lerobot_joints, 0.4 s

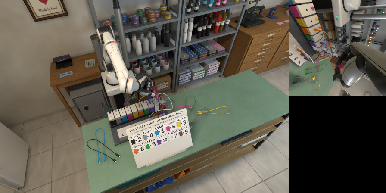R joints -2 19 94 1 118 115, 537 207 1161, 22 76 -61, -96 6 -27, 0, tips 23 53 155, 26 80 158, 9 64 89, -14 62 79, -32 59 72. Torso joints 584. Base. Camera 1258 -79 1960, -66 19 -73, 35 93 -7
{"j1.pos": -1.8, "j2.pos": 18.9, "j3.pos": 93.8, "j4.pos": 1.2, "j5.pos": 118.3, "j6.pos": 114.8, "grip.pos": 0, "thumb_x.pos": 23.4, "thumb_y.pos": 52.7, "thumb_z.pos": 154.8, "index_x.pos": 26.1, "index_y.pos": 80.1, "index_z.pos": 157.9, "middle_x.pos": 9.0, "middle_y.pos": 64.4, "middle_z.pos": 89.1, "ring_x.pos": -14.4, "ring_y.pos": 61.6, "ring_z.pos": 78.9, "little_x.pos": -31.7, "little_y.pos": 59.4, "little_z.pos": 71.8, "t1.pos": 584.4, "forward.pos": 0.0, "left.pos": 0.0, "turn_left.pos": 0.0}

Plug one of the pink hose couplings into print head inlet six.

{"j1.pos": -16.4, "j2.pos": 13.2, "j3.pos": 88.8, "j4.pos": -7.0, "j5.pos": 112.0, "j6.pos": 114.6, "grip.pos": 0, "thumb_x.pos": 27.7, "thumb_y.pos": 77.3, "thumb_z.pos": 140.8, "index_x.pos": 30.6, "index_y.pos": 56.9, "index_z.pos": 142.7, "middle_x.pos": 9.1, "middle_y.pos": 64.5, "middle_z.pos": 88.7, "ring_x.pos": -14.7, "ring_y.pos": 61.9, "ring_z.pos": 78.0, "little_x.pos": -31.1, "little_y.pos": 59.4, "little_z.pos": 71.9, "t1.pos": 584.4, "forward.pos": 0.0, "left.pos": -0.1, "turn_left.pos": 0.0}
